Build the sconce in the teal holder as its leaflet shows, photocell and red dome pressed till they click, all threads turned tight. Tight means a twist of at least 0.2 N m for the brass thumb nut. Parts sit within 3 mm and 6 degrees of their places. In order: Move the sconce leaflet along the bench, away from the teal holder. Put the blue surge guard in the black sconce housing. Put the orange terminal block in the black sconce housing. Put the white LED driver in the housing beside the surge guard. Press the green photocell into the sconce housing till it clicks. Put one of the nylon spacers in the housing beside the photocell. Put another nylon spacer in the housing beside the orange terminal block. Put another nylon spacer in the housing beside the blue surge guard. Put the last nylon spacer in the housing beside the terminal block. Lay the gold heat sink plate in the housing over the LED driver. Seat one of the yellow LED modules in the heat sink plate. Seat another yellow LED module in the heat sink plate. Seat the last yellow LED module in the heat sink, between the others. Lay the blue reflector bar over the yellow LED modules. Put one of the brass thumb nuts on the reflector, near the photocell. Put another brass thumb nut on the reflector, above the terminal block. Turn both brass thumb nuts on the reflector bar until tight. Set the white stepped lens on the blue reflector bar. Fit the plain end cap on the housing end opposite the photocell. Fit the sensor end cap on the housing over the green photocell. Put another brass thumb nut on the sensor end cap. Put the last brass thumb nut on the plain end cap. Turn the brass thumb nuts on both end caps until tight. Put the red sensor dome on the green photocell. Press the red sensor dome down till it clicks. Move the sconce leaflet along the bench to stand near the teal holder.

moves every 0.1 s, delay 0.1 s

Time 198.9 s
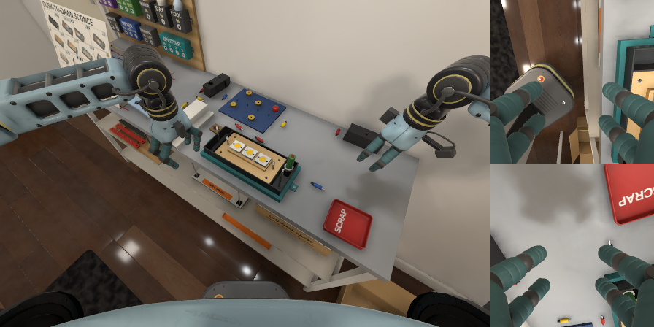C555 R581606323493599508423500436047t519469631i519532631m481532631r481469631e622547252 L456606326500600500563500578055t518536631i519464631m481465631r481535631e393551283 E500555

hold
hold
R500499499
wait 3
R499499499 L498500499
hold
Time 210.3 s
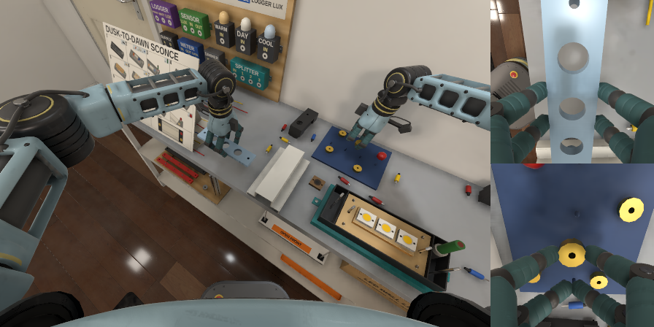C555 R586627354491599506450501414020t519482630i519518631m481506627r481493627e606551279 L483621345501600501557499582040t518529631i519472631m481472631r481528631e423559298 E500555

R458480464499446500500 L472464453499473500500
R457480463499446500500 L456474452499472500500
R456480464499446501500e502496497 L449481454499473500500e445489471
R457480464499446501500e499493500 L450485459498476500500
R458481464499446501500e497492502 L455488463498478501500
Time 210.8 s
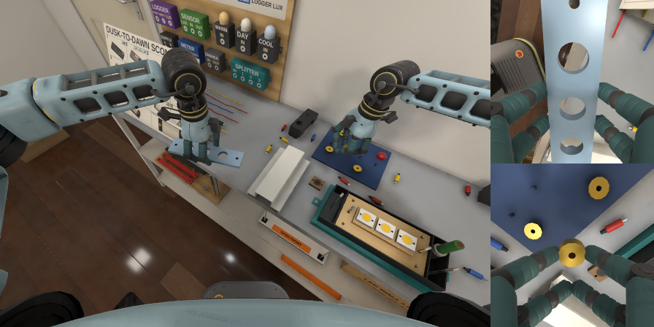C555 R568619339490600498525500403020t519482630i519518631m481506627r481493627e610547274 L470608327501600502522498597040t518529631i519472631m481472631r481528631e404553290 E500555

R458481464499446500500e495490504 L462489469498482501500
R458481464499446500500 L470491475498486501500
R458481464499447500500 L481494484498491500500
R459481465499448500500i500484493
R463483468499453501500 L497499497
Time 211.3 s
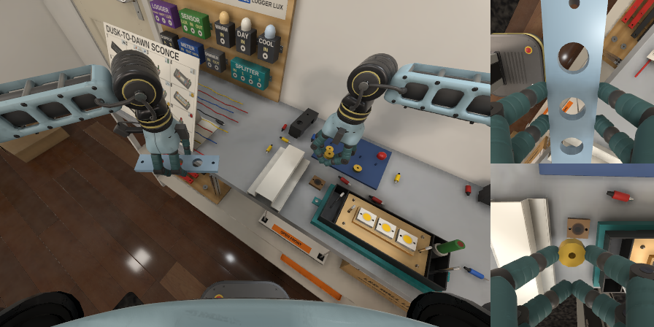C555 R551610324495600492586500449020t519482630i519518631m481506627r481493627e609543276 L456604316501600501500499600040t518529631i519472631m481472631r481528631e389550279 E500555

R469486473499460501500
R480491482499474501500
R490495490
hold
L500500499
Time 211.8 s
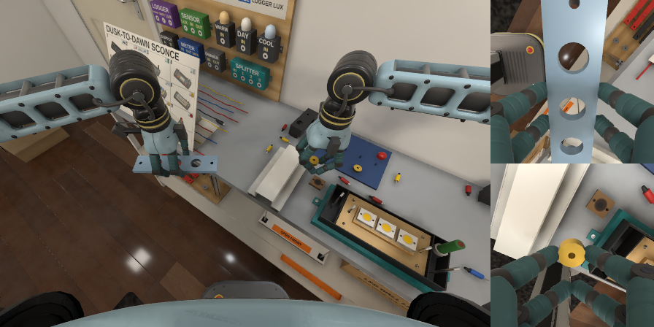C555 R541606315499599490600500491020t519482630i519518631m481506627r481493627e605541279 L456604316501600500500500600040t518529631i519472631m481472631r481528631e389551278 E500555

hold
hold
hold
hold
R501500499
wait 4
B500498493
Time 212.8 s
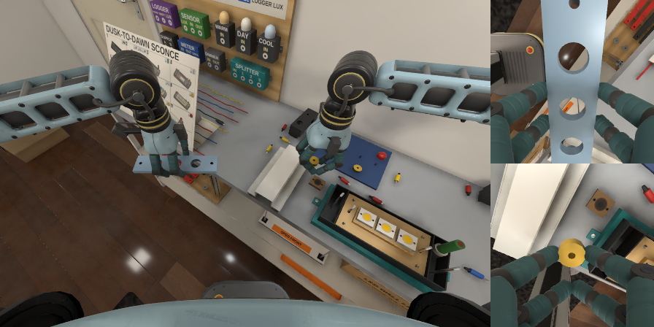C555 R541606315499599489600500491020t519482630i519518631m481506627r481493627e605541279 L456604316501600500500500600040t518529631i519472631m481472631r481528631e389551278 E500555

B500495481
B501491467
B501488455
B500485443
B500483434
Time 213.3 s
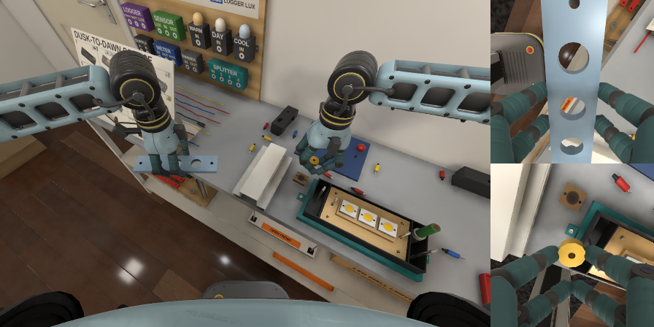C555 R541606315499599489600500491020t519482630i519518631m481506627r481493627e603541281 L456604316501600500500500600040t518529631i519472631m481472631r481528631e387551276 E500555

B500481427
B500480423
B500480422
B501480423
B501481427
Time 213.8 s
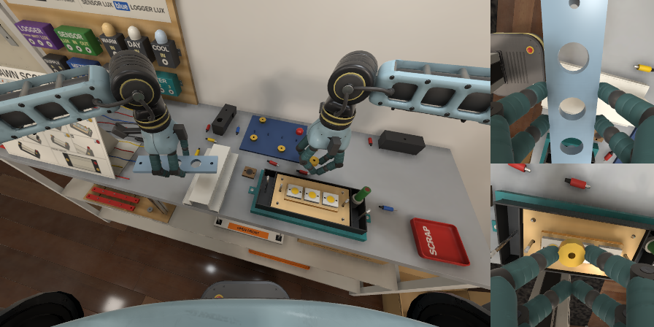C555 R541606315499599489600501491020t519482630i519518631m481506627r481493627e602541282 L456604316501600500500500600040t518529631i519472631m481472631r481528631e386551275 E500555

B500483433
B500485442
B500487453
B501491465
B500495479
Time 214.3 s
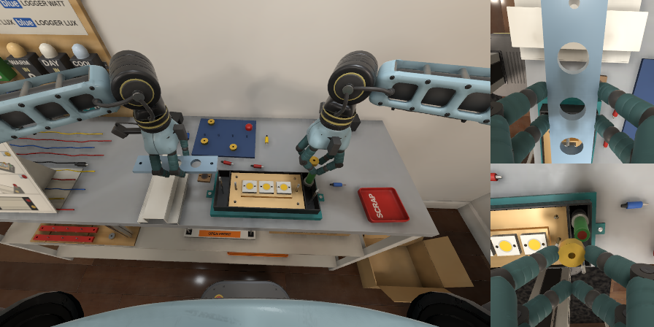C555 R541606315498599489600501491020t519482630i519518631m481506627r481493627e603541280 L456604316501600500500500600040t518529631i519472631m481472631r481528631e387551277 E500555

hold
hold
hold
hold
L501499499
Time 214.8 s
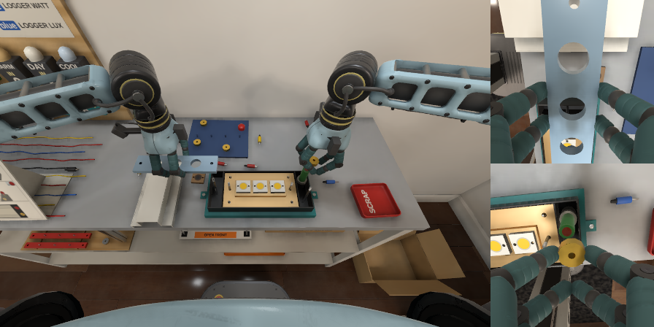C555 R541606315499599489600500491020t519482630i519518631m481506627r481493627e605541279 L456604316501600500500500600040t518529631i519472631m481472631r481528631e389551278 E500555

hold
hold
hold
R516499499 L513496498
R531499499 L529492498
R542499498 L546487497
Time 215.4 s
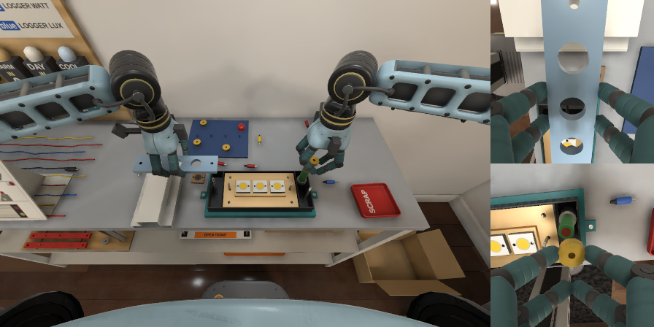C555 R542606315499599489600500492020t519482630i519518631m481506627r481493627e606542278 L457604316501600500500500600040t518529631i519472631m481472631r481528631e389550279 E500555

R541500498 L557484496
R528500498500500499500 L564482496
L568481496
L570482496
L570486495
